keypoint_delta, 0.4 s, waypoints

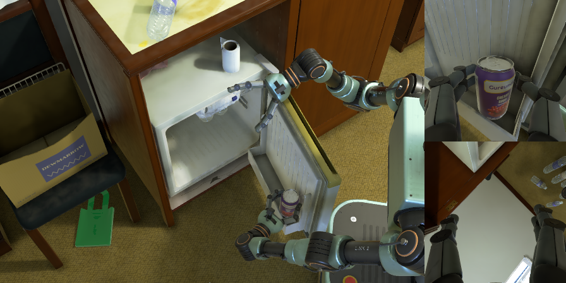R 46 1220 983, -84 40 -37, 54 69 -48, 126, tips 0 -75 146, 12 74 147, -12 74 147. L 196 1596 868, 65 6 76, 76 0 -65, 59, tips 0 37 145, 12 -38 146, -12 -39 146. Camera 1937, -4 82 58, 100 5 0

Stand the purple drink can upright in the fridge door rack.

R500510500t500500500i500499500m500500500 L500510500488499510510499491t500473492i500523495m500522496
